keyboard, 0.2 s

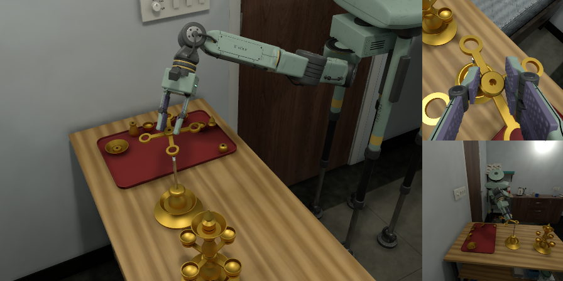R -121 647 921, -25 75 -61, -96 -9 28, 30. Base. Camera 915, -1 60 80, 100 2 0

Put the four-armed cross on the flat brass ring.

> d4 f4 s19 k3 q7 j2 x12
